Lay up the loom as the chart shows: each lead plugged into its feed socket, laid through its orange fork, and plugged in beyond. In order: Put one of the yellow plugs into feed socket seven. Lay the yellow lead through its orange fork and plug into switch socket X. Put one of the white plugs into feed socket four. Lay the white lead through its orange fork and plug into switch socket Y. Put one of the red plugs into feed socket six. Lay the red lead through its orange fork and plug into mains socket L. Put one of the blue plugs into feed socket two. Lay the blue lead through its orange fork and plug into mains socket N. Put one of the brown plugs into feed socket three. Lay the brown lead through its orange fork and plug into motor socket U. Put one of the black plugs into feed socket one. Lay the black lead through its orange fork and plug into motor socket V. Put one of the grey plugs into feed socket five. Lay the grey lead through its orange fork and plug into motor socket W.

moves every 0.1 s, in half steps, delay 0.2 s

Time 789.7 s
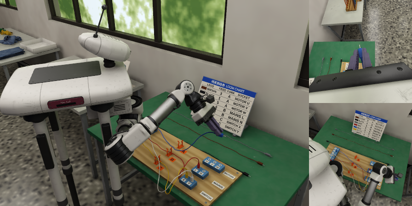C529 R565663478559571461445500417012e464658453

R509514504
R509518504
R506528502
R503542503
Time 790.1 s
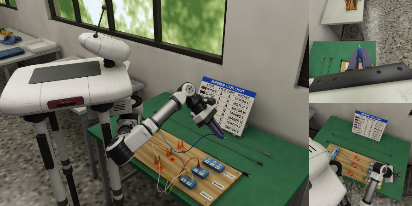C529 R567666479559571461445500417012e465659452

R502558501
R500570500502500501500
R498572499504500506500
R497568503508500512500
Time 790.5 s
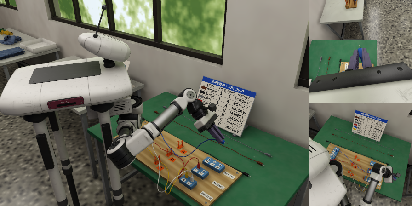C529 R568675480559571461445500417012e465663451

R495558511514500519500
R494548519519500527500
R491534531521500533500
R490522544521500533500
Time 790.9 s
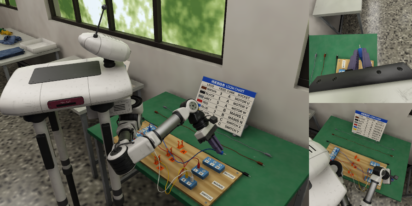C529 R567689481553577465445500417012e465669451

R487514551521502533500e549472507
R488510556523502533500e543454511
R487508557523500533500e537444515
R487508557523500533500e535442519
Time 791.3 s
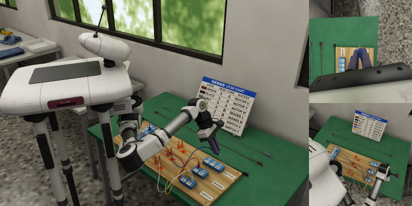C529 R565694489534592478444500417012e475666451

R487506557523500533500e541462517
R488504556523500533500
R488506556523500533500
R487506557524500532500
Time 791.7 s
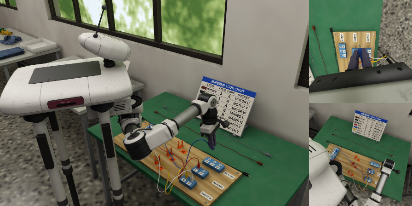C529 R562696503507600495444500417012e486655456

R487504557522500531500e542486518
R488504556521500533500e540480519
R488506554521502533500e541498515
R489512552522502531500
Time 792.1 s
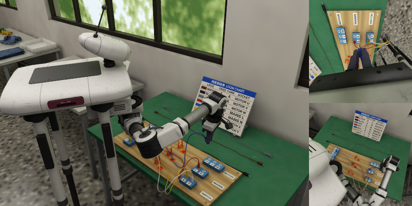C529 R560697513487599510444501417012e493655458

R492522544520500530500
R493532538519500527500
R496544531518500525500
R499556523517500522500
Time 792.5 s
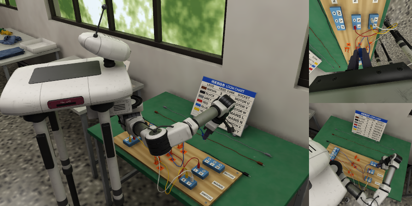C529 R557700524465591524444500417012e502657461

R502568516514500519500
R502578510512500518500
R506590502509500515500
R507598494508500512500
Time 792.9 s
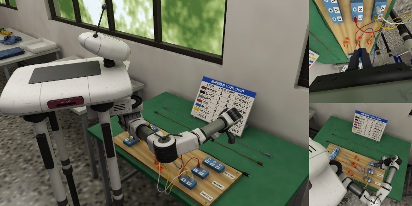C529 R557713529449579535444500417012e510671462

R508596490507500509500
R508588490504500506500
R510578491503500503500
R508566490
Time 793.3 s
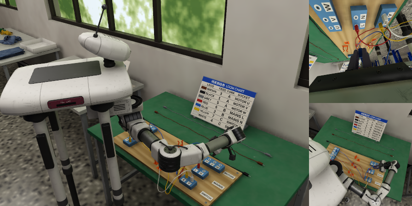C529 R558730528443572539444500417012e512681463

R505546493
R503526497
R503510499
hold
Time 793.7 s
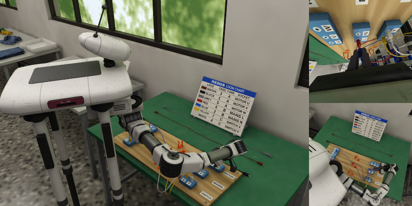C529 R560744527441570540444500417012e513688464

hold
hold
R501508498
R499516497
R499526497
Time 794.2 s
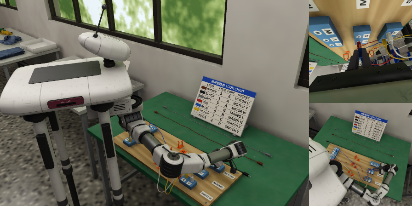C529 R560745527442571540444500417012e513689464

R501530498
R501528498
R501526498
R500526500
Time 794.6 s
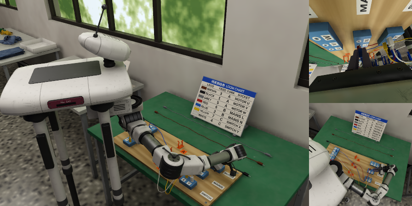C529 R560750526442571540444501417012e513691464

R501526498
R501524498
R501524498
hold
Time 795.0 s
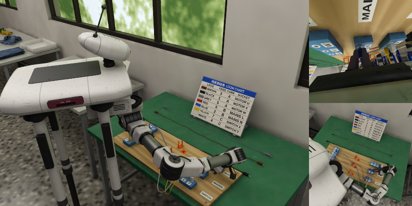C529 R560754526441570540444501417012e514693465

hold
R500510500
R498504499
R498500499
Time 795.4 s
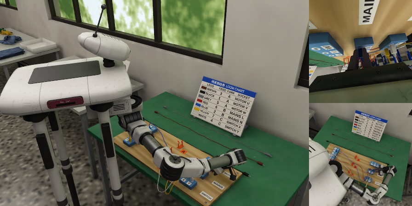C529 R560755526441569541444501417012e514694466

R501498498
R501496498
hold
hold
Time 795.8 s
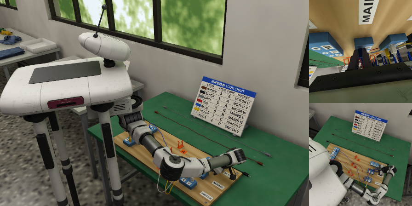C529 R560755526442571540444501417012e514694465

R501496498500500500510
R501498498500500500509
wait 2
R500498500
hold
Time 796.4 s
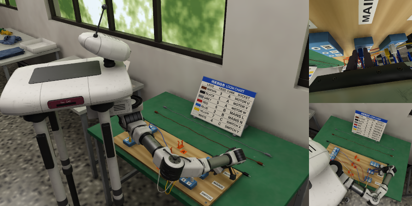C529 R560755526442571540444501417021e514693465

R501496498
R506488496
R512472492
R520454489e507486503
R518440492503496499500e506476500
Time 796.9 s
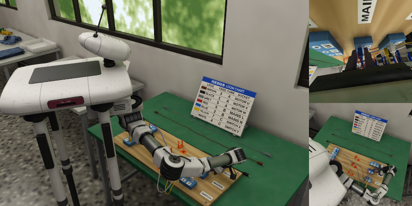C529 R560754526442571540444501417021e514693465

R514436504506492496500e508466501
R505434519510486491500e510452502
R495434537514480486500e504450500
R483440551518476484500
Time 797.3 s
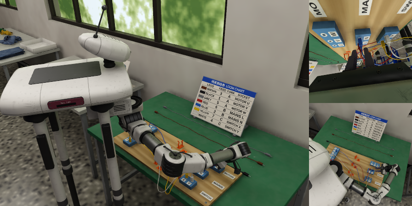C529 R564743524442571540446503416021e515688465

R479444561520472482500
R478450564522472483500
R475460570522472483500
R474470574522472483500
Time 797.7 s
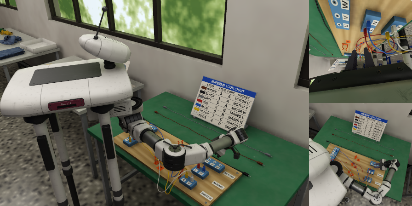C529 R562730534443573539462519409021e516680465

R472478577523472481500
R472484582523472481500
R472490584522472483500
R471492585522472483500
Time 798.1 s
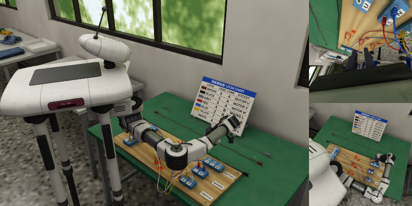C529 R555723551445574539487539409021e520683468

R469494585523472481500
R469494585521472481500
R469496585521472481500
R471498585523472481500
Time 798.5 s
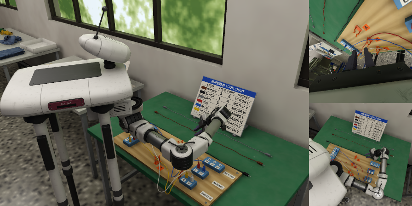C529 R549721569447575540512553416021e527687474

R471498585522472483500
R472498584522472483500e536530550
R470500583523472481500e535524551
R472502584523474481500e534520553
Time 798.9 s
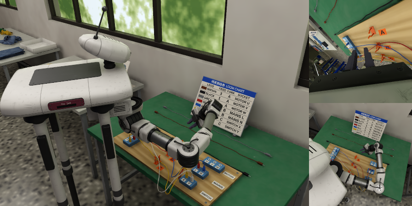C529 R544721584448575540533561428021e533690481

R470506583521474481500e533524555
R472504582521472481500e533518557
R471508581523472481500e530518562
R472510582522472483500
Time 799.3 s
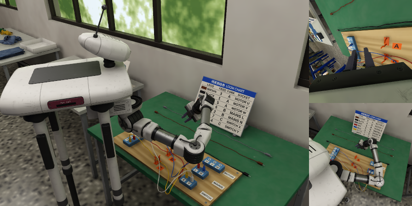C529 R538721602450576542554565447021e541695492

R472510582523472481500
R471510579521472481500
R471512579521474481500
R473514580523474481500
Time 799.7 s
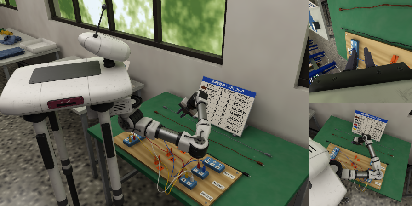C529 R532723619451575544571564470021e547698506

R473516580523472481500
R472516577523472481500
R471518579521472481500
R472518577521472481500
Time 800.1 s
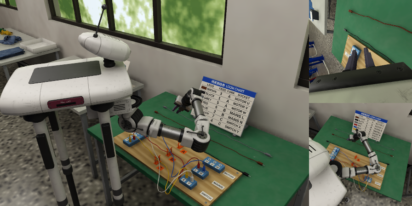C529 R525726638452575546584554499021e552702524

R474518578523474481500
R474518578523474481500
R471518579523472481500
R471516579521472481500
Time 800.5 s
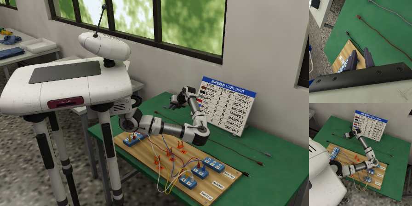C529 R519730654453574548588541524021e553704539

R472516577521474481500
R472516577523474481500
R474518578522474483500
R473522575520474482500
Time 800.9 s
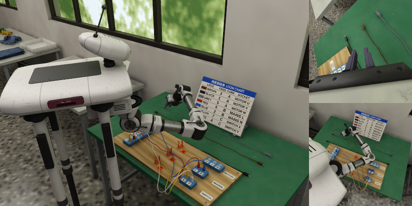C529 R514733668452573549586526545021e552705551

R473528569518478484500
R473534560516482487500
R475542550512486492500
R478550543507492494500
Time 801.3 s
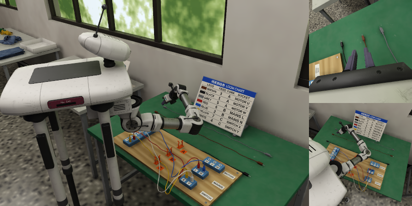C529 R508738684452572550578508563021e548707565

R480554533504496495500
R482548523e481528520
R488536514
R492522508
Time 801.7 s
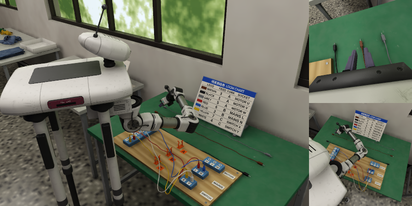C529 R503748693451571551573501569021e544711573

hold
hold
R500500500
hold
